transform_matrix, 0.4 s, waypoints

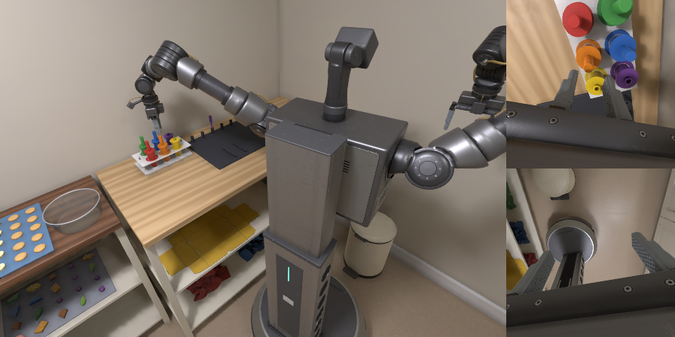R 426 -310 272, 0 0 -100, 0 -100 0, 110. L -59 791 189, -1 0 -100, 63 78 0, 36. Base. Camera -635 -289 754, 60 54 -59, 63 -77 -7
right matrix: 1.000 0.000 0.001 0.426 0.000 -1.000 -0.001 -0.310 0.001 0.001 -1.000 0.272; gripper: 0.110
left matrix: -0.779 0.627 -0.006 -0.059 0.627 0.779 0.004 0.791 0.007 -0.001 -1.000 0.189; gripper: 0.036
base: 0.000 0.000 0.000

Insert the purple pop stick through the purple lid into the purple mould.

right matrix: 1.000 0.000 0.000 0.427 0.000 -1.000 0.000 -0.310 0.000 0.000 -1.000 0.272
left matrix: -0.778 0.628 -0.006 0.024 0.628 0.778 0.002 0.793 0.006 -0.002 -1.000 0.235
